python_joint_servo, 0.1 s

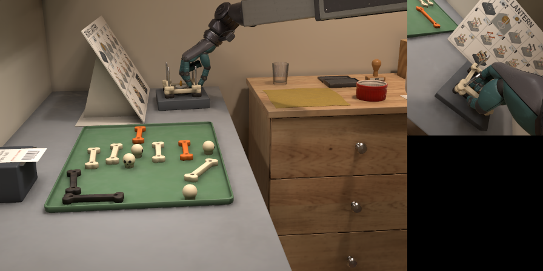R joints 27 81 252 37 -66 -73, 777 -251 70, 1 1 -100, 82 57 1, 20, tips 15 30 122, 24 66 122, 6 65 124, -8 28 66, -17 31 58. Torso joints 709. Base. Camera 110 1231 431, 38 -87 -31, -92 -39 -2
arm.servo_j([0.473, 1.406, 0.252, 0.638, -1.148, -1.275])
arm.gripper.move(0.020)
arm.move_thumb(0.015, 0.030, 0.122)
arm.move_index(0.024, 0.066, 0.122)
arm.move_middle(0.006, 0.065, 0.124)
arm.move_ring(-0.008, 0.028, 0.066)
arm.move_little(-0.017, 0.031, 0.058)
torso.move(0.709)
base.move(0.000, 0.000, 0.000)

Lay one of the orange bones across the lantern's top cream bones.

arm.servo_j([0.474, 1.425, 0.249, 0.633, -1.163, -1.263])
arm.gripper.move(0.022)
arm.move_index(0.024, 0.065, 0.122)
arm.move_middle(0.006, 0.066, 0.123)
arm.move_ring(-0.009, 0.030, 0.074)
arm.move_little(-0.017, 0.031, 0.066)
